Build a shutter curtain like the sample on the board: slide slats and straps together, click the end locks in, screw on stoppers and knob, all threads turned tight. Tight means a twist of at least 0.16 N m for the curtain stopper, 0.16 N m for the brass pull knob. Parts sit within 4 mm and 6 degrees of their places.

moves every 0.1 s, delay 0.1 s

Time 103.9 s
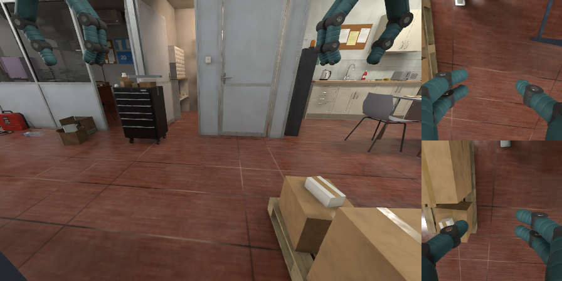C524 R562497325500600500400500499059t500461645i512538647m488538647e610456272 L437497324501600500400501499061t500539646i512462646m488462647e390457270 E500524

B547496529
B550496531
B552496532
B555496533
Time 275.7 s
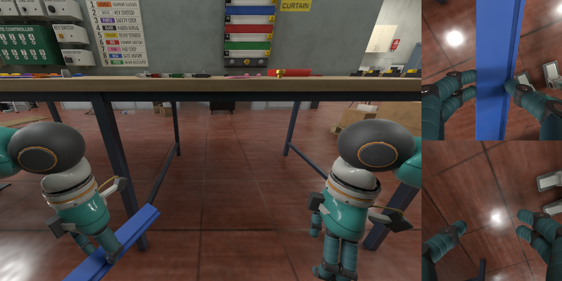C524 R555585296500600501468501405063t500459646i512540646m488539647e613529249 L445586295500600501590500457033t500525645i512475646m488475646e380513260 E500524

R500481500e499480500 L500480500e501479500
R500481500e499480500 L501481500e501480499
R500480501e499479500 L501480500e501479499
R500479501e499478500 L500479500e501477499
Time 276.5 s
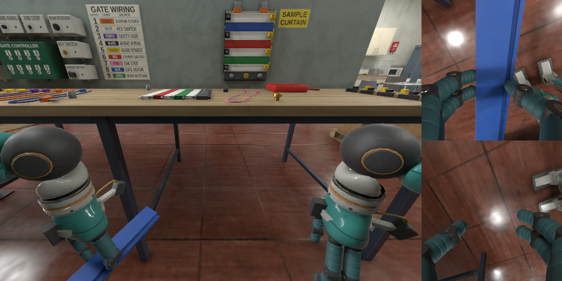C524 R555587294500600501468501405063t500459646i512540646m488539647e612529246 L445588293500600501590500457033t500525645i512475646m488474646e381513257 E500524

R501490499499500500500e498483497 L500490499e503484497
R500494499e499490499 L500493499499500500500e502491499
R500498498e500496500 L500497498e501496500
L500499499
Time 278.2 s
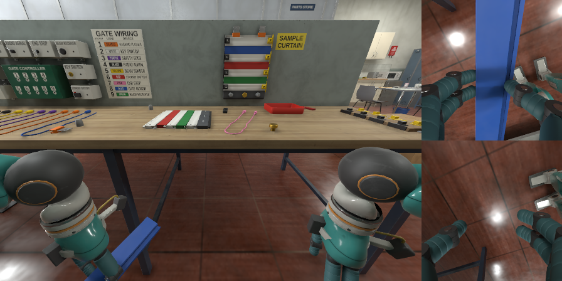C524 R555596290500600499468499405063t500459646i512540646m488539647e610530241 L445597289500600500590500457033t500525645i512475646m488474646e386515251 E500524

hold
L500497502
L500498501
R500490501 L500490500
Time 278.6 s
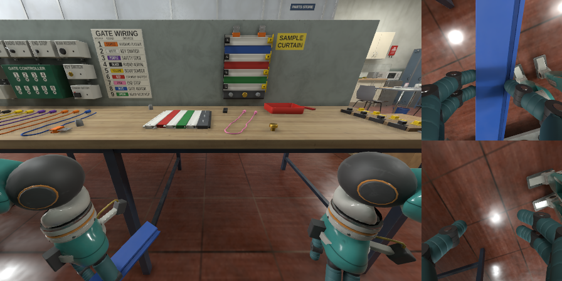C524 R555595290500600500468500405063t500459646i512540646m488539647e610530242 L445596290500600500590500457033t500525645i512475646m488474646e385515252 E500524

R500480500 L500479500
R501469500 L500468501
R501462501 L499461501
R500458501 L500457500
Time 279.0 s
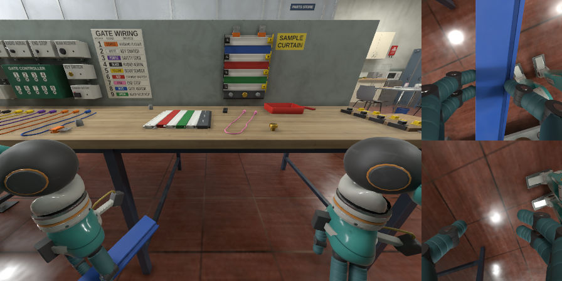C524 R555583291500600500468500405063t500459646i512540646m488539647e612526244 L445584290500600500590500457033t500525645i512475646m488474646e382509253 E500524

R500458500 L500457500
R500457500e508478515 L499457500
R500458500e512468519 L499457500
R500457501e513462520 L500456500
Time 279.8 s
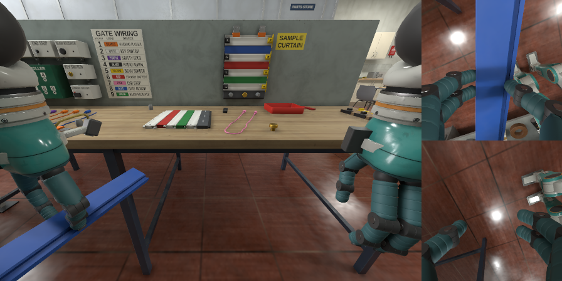C524 R555548290500600501468501405063t500459646i512540646m488539647e621498258 L445548290500600501590500457033t500525645i512475646m488474646e378490257 E500524

R500460500e504463509 L500459500
R500467500e503469506 L500467500
R500477500e502478504 L500476500
R500488500 L500487500
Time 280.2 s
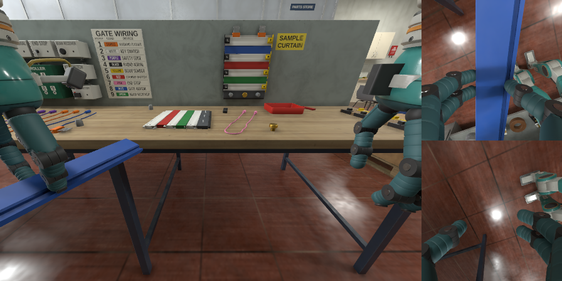C524 R555532290500600501469501405063t500459646i512540646m488539647e622484261 L445533290500600501590500456033t500525645i512475646m488474646e378483259 E500524

hold
hold
hold
B501500500
B508498503
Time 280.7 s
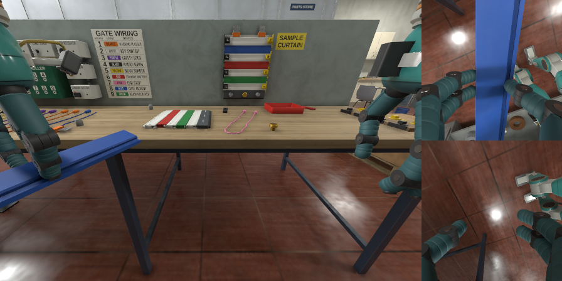C524 R555530290500600500469500405063t500459646i512540646m488539647e622484261 L445530290500600501590500456033t500525645i512475646m488474646e378482259 E500524

B519494507
B531490511
B541487513
R501501503 B548484516
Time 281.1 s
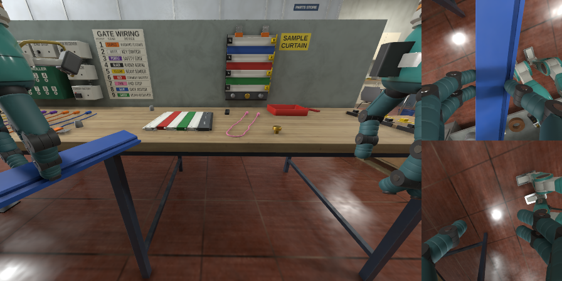C524 R555530290500600501469501405063t500459646i512540646m488539647e623484264 L445530290501600501590500456033t500525645i512475646m488474646e378482261 E500524

B554483519
B559482521
R500500501 B561481521
B561481521
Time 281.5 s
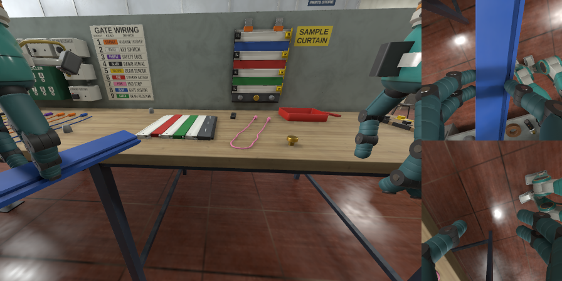C524 R555530290500600501469501405063t500459646i512540646m488539647e623484265 L445530290501600501590500456033t500525645i512475646m488474646e378482261 E500524

B559482520
B554483519
B547485516
B539487514
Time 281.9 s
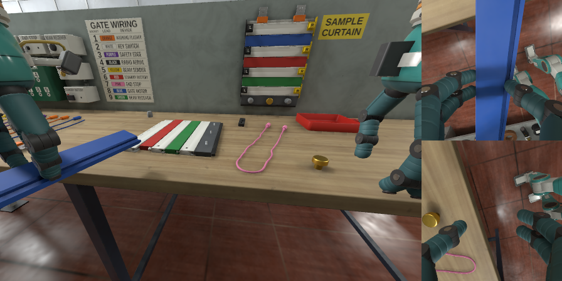C524 R555530290500600500469500405063t500459646i512540646m488539647e622483263 L445530290500600500590500456033t500525645i512475646m488474646e378482260 E500524

B530490511
B520493507
B509497503
hold
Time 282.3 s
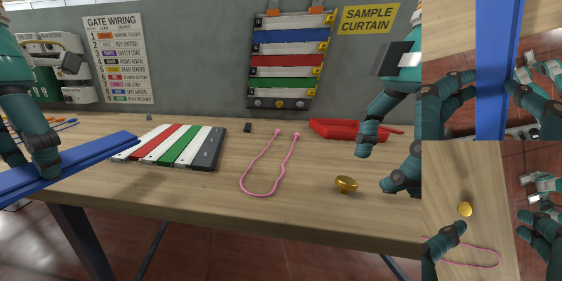C524 R555530290500600500469500405063t500459646i512540646m488539647e622483260 L445530290500600500590500456033t500525645i512475646m488474646e378482258 E500524

hold
hold
hold
hold
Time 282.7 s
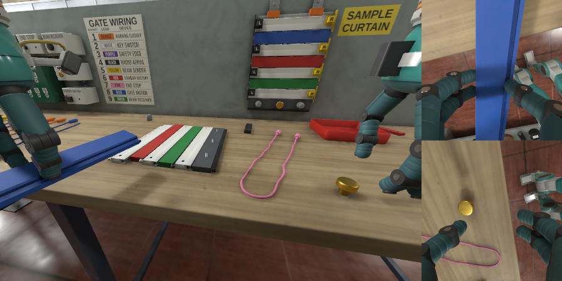C524 R555530290500600500469500405063t500459646i512540646m488539647e622484261 L445530290500600501590500456033t500525645i512475646m488474646e378482259 E500524

hold
hold
L495500509500499500500
L489501520499497499500
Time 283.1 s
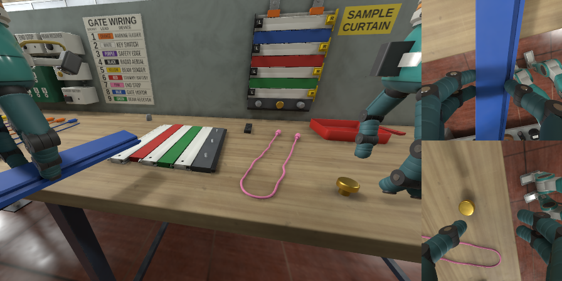C524 R555530290500600500469500405063t500459646i512540646m488539647e622484261 L445530290500600500590500457033t500525645i512475646m488474646e378482259 E500524

L484502529499496498500
L480502535499495498500
L479502537500495499500
L480502538500495499500
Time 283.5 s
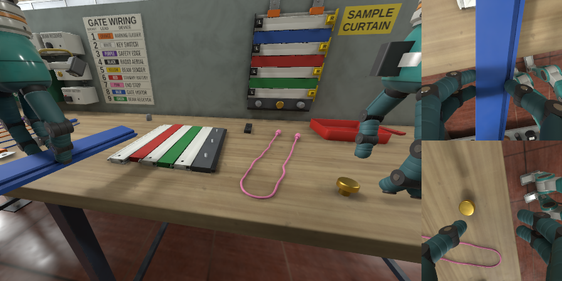C524 R555530290500600500469500405063t500459646i512540646m488539647e622484261 L437531304503600499593497463033t500525645i512475646m488474646e378482259 E500524

L480503538499495498500
L479503538499495498500
L479502537500495499500
L480502537500495499500
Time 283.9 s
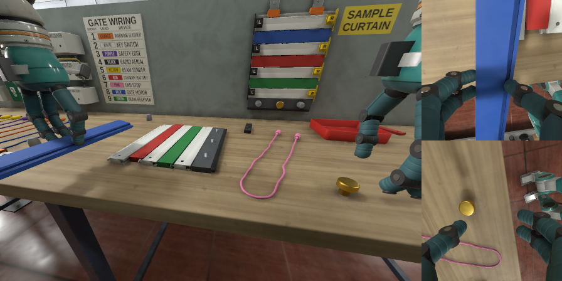C524 R555530290500600500469500405063t500459646i512540646m488539647e622484261 L426533322506600497595494471033t500525645i512475646m488474646e381483263 E500524

L480502538500494498500
L480503536500494498500
L482507532501496499500
L486512525501497500500
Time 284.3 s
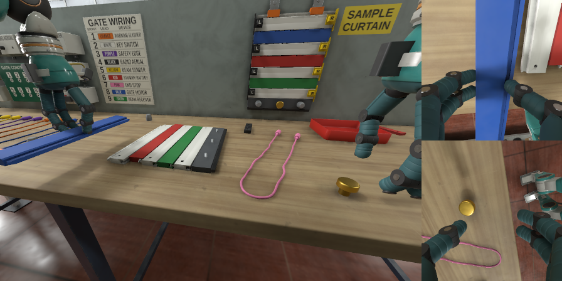C524 R555530290500600500469500405063t500459646i512540646m488539647e622483261 L418535337509600497597491478033t500525645i512475646m488474646e388483269 E500524

L492519514500498500500
L498523505500499500500
L500521501
L500515500
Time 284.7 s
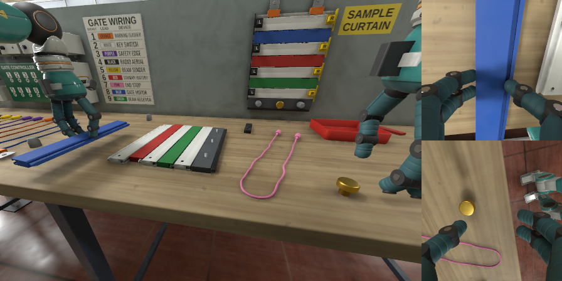C524 R555530290500600500469500405063t500459646i512540646m488539647e622484261 L415544341509600497598491480033t500525645i512475646m488474646e391487271 E500524

L500511500
L500509500
L500506500
hold
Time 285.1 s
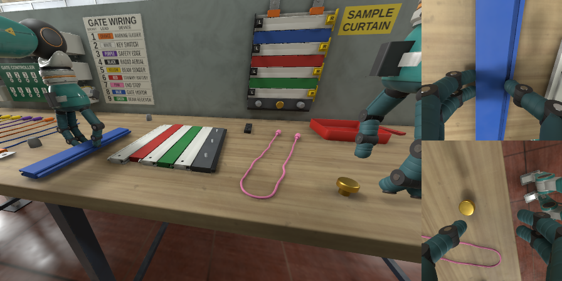C524 R555530290500600500469500405063t500459646i512540646m488539647e622484261 L415547341509600497598491480033t500525645i512475646m488474646e391489271 E500524

hold
hold
Lt500486495i500509498m500509498
Lt500499500i500501500m500501500
Lt500502500i500499500m500499500
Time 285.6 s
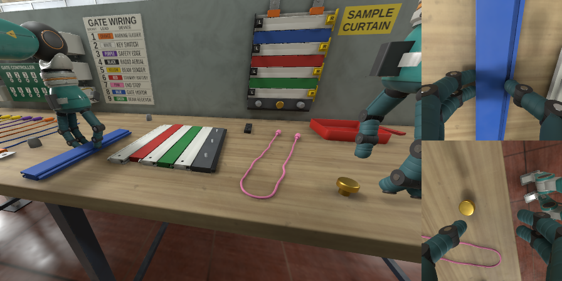C524 R555530290500600500469500405063t500459646i512540646m488539647e622484261 L415548341509600497598491480035t500526645i512474646m488474646e391489271 E500524

Lt500503500i500497500m500497500
Lt500504500i500496500m500496500
Lt500508500i500492500m500492500
Lt500512500i500488500m500489500
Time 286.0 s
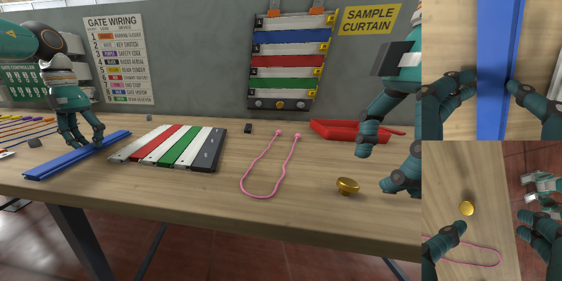C524 R555530290500600500469500405063t500459646i512540646m488539647e622484261 L415548341509600497598491480046t500532645i512469646m488468646e391489271 E500524

Lm500490500
Lt500507500
Lt500504501
hold
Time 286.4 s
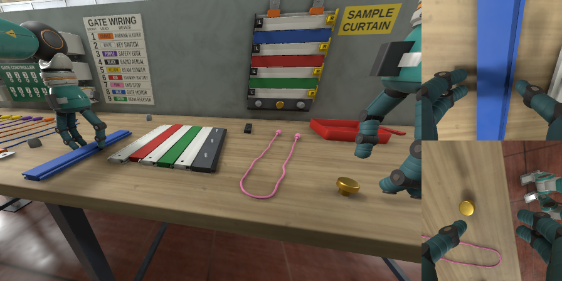C524 R555530290500600500469500405063t500459646i512540646m488539647e622484261 L415548341509600497598491480063t500541645i512461646m488461646e391489271 E500524

hold
L501500499501500502500
L504499499502500507500
L504499499502500508500
hold
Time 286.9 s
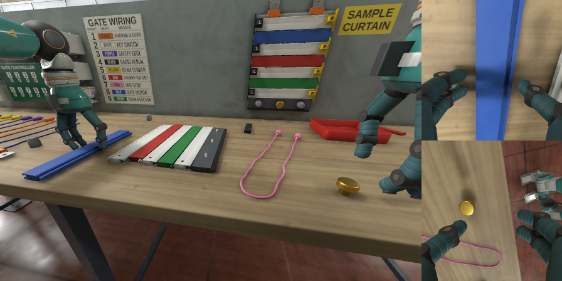C524 R555530290500600500469500405063t500459646i512540646m488539647e622484261 L416547341502600499598498480064t500541646i512460646m488460646e391488271 E500524

hold
hold
hold
L500504499501500501500
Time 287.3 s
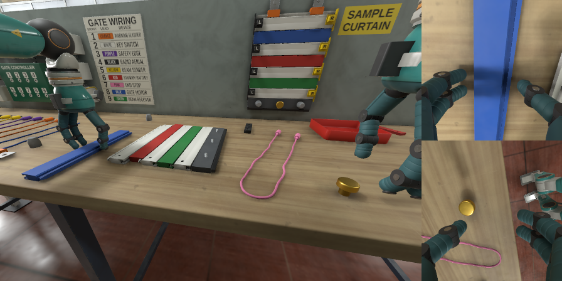C524 R555530290500600500469500405063t500459646i512540646m488539647e622484261 L416547341501600500598499480064t500541646i512460646m488460646e391488271 E500524

L500507499
L500506499
hold
hold
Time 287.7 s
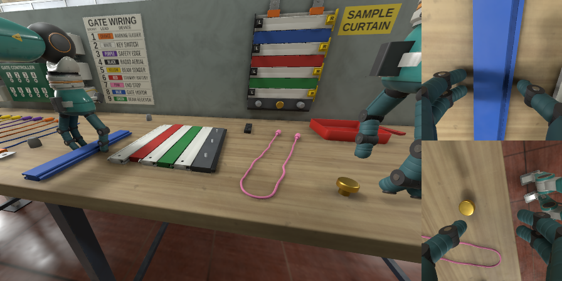C524 R555530290500600500469500405063t500459646i512540646m488539647e622484261 L416549341499600501598501480064t500541646i512460646m488460646e391489271 E500524

Lt500496499i500504500m500504500
Lt500495499i500505500m500505500
Lt500495500
Lt500495500i500505500m500505500
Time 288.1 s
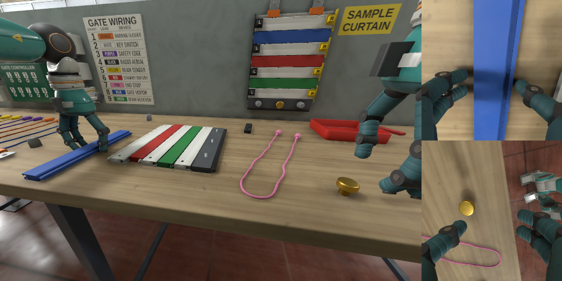C524 R555530290500600500469500405063t500459646i512540646m488539647e622484261 L416549341499600501598501480057t500537645i512464646m488462646e391489271 E500524

Lt500495500i500505500m500505500
Lt500495500i500505500
Lt500495500i500505500m500505500
Lt500496500i500505500
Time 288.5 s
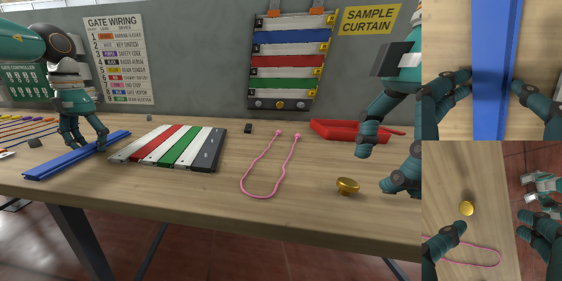C524 R555530290500600500469500405063t500459646i512540646m488539647e622484261 L416549341499600501598501480047t500531645i512468646m488466646e391489271 E500524

Lt500495500i500505500m500504500
Lt500501500i500500501m500505500
hold
Lt500494499i500505499m500503500
Lt500482495i500513497m500509498
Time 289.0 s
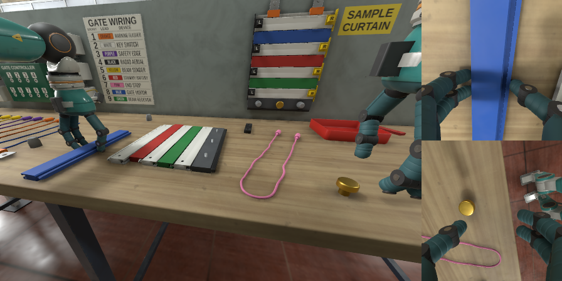C524 R555530290500600500469500405063t500459646i512540646m488539647e622484261 L416549341499600501598501480047t500532645i512467647m488469646e391489271 E500524

Lt500472491i500520495m500516496
Lt500472489i500521494m500519495
Lt500473490i500522494m500521495
Li500523494
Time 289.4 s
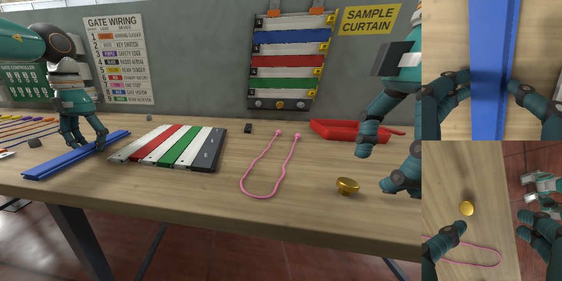C524 R555530290500600500469500405063t500459646i512540646m488539647e622484261 L416549341499600501598501480043t500528645i512468646m488468646e391489271 E500524

hold
hold
R506500508500497500500 L500492500
R513499518500494500500 L500482499
R520497528500492500500 L500477498500496500500
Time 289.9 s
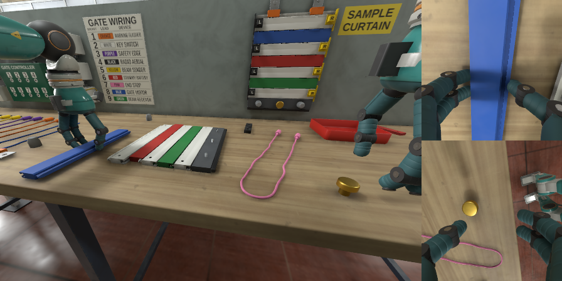C524 R559530296500600500475500403063t500459646i512540646m488539647e623483260 L416544340499600501598501481042t500528645i512469646m488468646e390487271 E500524

R526497535500489500500 L500482495499489500500
R528498540500487500500 L500488492499476499500
R529497541500487500500 L499493489500463500500
R529497541500487500500 L498496486499456500500
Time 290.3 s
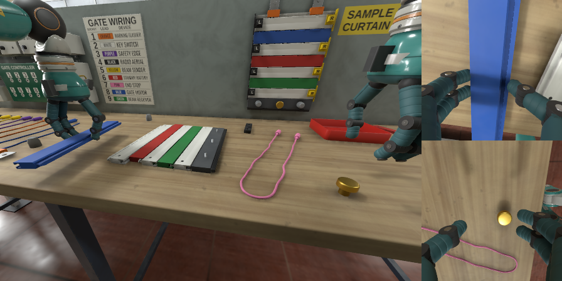C524 R571528313499600500493500400063t500459646i512540646m488539647e623481260 L416539336499600501597501523042t500528645i512469646m488468646e388485269 E500524

R529497541500487500500 L499497485499453500500
R528497539501487499500 L499497484499452500500
R525498535501488499500 L499497484500452500500
R518499526500491500500 L498497484499452500500
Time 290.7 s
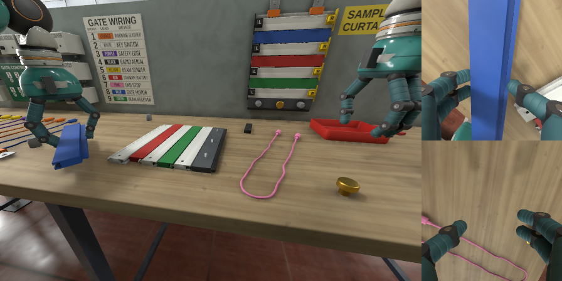C524 R582527328500600500509500400063t500459646i512540646m488539647e618480265 L416538330499600501565500576042t500528645i512469646m488468646e383485264 E500524

R511499517500495500500 L498497485499452499500
R506499508501498499500 L499497485499452500500
R502499503501499499500 L499497484499452500500
L499497484499452500500e492504489
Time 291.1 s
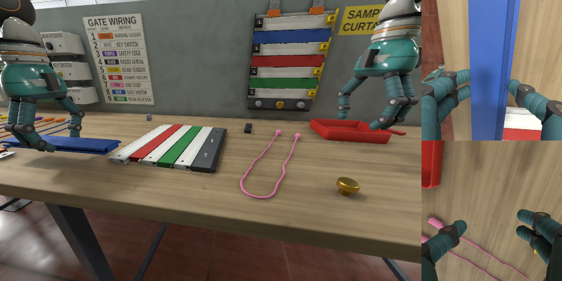C524 R585527333500600500515500401063t500459646i512540646m488539647e617480267 L415537323499600500497500600042t500528645i512469646m488468646e379485259 E500524

L499497485499452499500
L498497485499452499500
R500501499 L498497484499453500500
L499497485499454500500
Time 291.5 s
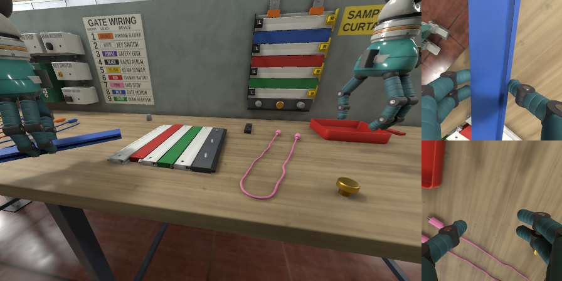C524 R585527333500600500515500401063t500459646i512540646m488539647e617480267 L415536317500600500432500573042t500528645i512469646m488468646e375486254 E500524

L499497486499457500500
L499498489499467499500
L499498493500478499500
L500499497500488500500
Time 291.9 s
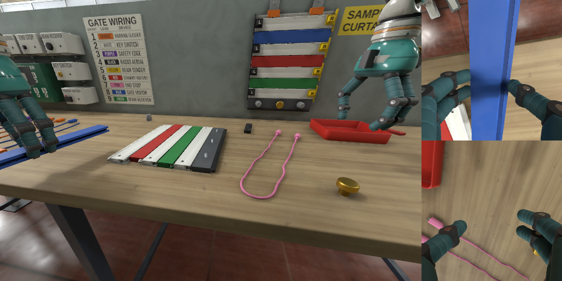C524 R585527333500600500515500401063t500459646i512540646m488539647e617480267 L415535312501600500405501531042t500528645i512469646m488468646e373485251 E500524

hold
hold
L500500500
hold
B495495503
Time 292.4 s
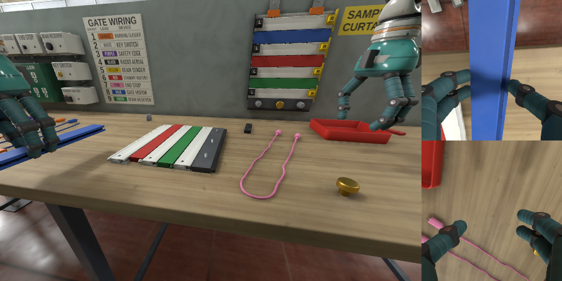C524 R585527333500600500515500401063t500459646i512540646m488539647e617480267 L415535312501600500404501527042t500528645i512469646m488468646e373485251 E500524

B488487508
B481479514
B477474517
B475471519
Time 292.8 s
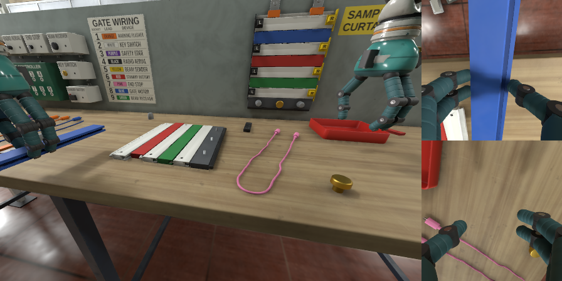C524 R585527333500600500515500401063t500459646i512540646m488539647e617480267 L415534312501600500404501528042t500528645i512469646m488468646e373485251 E500524

B476473518
B479477515
R499500501 B486485510
B494494504
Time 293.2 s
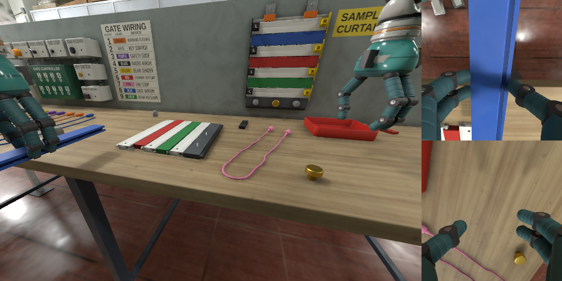C524 R585527333500600500515500401063t500459646i512540646m488539647e616480268 L415534312500600500404500528042t500528645i512469646m488468646e372486251 E500524

hold
hold
hold
hold
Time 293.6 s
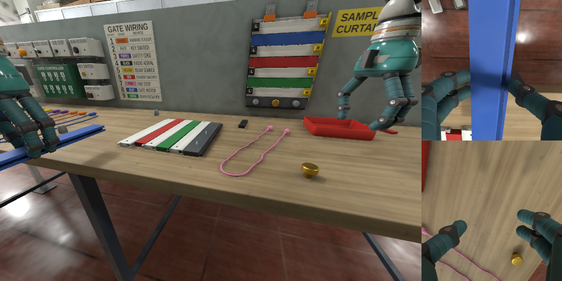C524 R585527333500600500515500401063t500459646i512540646m488539647e617480267 L415535311501600500404501528042t500528645i512469646m488468646e373485250 E500524

hold
hold
hold
L500510500
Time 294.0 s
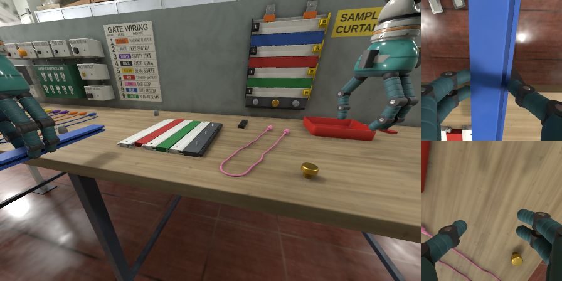C524 R585527333500600500515500401063t500459646i512540646m488539647e617480267 L415535312501600500404501528042t500528645i512469646m488468646e373485251 E500524

L500521500
L500523500
L500519500
L500511500
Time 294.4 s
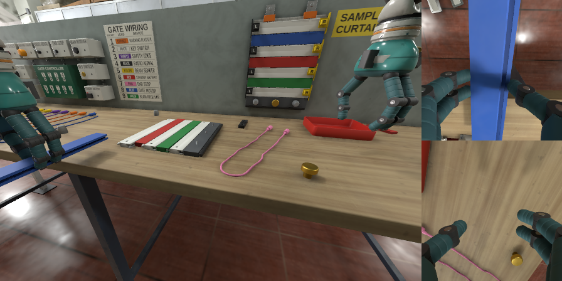C524 R585527333500600500515500401063t500459646i512540646m488539647e617480267 L415543312501600500404501528042t500528645i512469646m488468646e373489250 E500524

hold
hold
L500504503497500501500
L500508506496500503500
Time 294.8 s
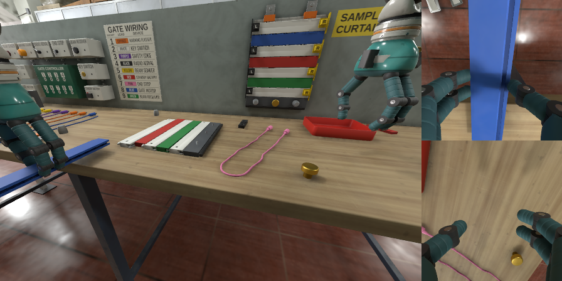C524 R585527333500600500515500401063t500459646i512540646m488539647e617480267 L415545312500600499404501528042t500528645i512469646m488468646e374490251 E500524

L501509507
L502507507499500501500
L502504507
L502502507
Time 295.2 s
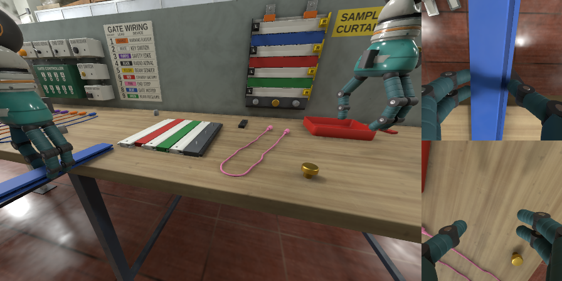C524 R585527333500600500515500401063t500459646i512540646m488539647e617480267 L415548315498600495404499528042t500528645i512469646m488468646e377492255 E500524

hold
hold
L500499501
hold
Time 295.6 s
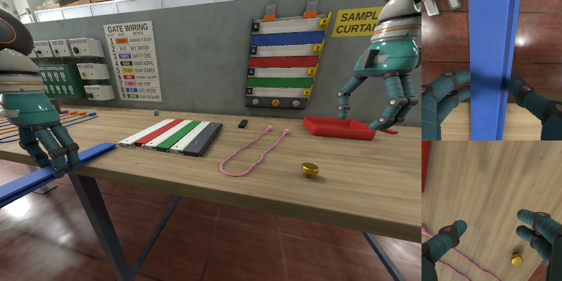C524 R585527333500600500515500401063t500459646i512540646m488539647e617480267 L415549316498600496404499528042t500528645i512469646m488468646e378493256 E500524

hold
L500500503
L501500506501500500500
L503499509
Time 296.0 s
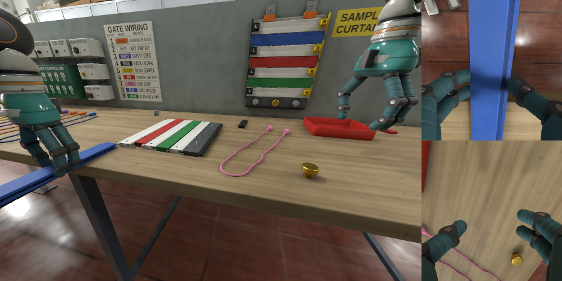C524 R585527333500600500515500401063t500459646i512540646m488539647e617480267 L415548317498600496404499528042t500528645i512469646m488468646e378493256 E500524

L504499511
L504500513
L504500513
L503500508
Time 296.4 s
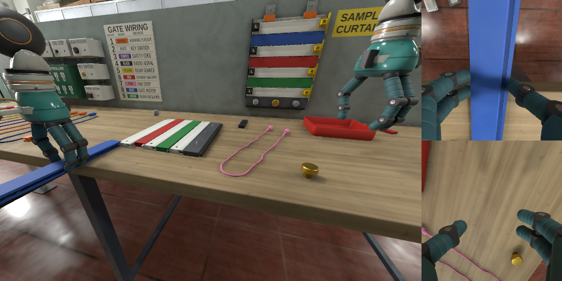C524 R585527333500600500515500401063t500459646i512540646m488539647e617480267 L417549323498600496404499528042t500528645i512469646m488468646e382493260 E500524

hold
hold
L502500509501500499500
L505500518
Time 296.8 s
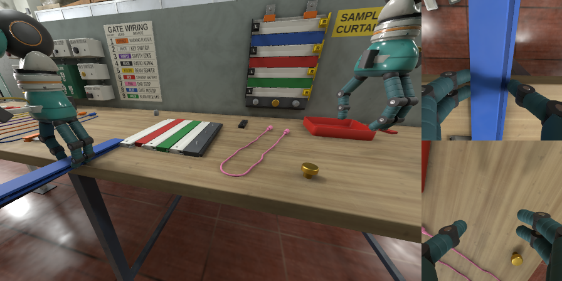C524 R585527333500600500515500401063t500459646i512540646m488539647e617480267 L418548325498600497404499528042t500528645i512469646m488468646e383493262 E500524

L507501523500500499500
L507501525
L508501525
L508500524
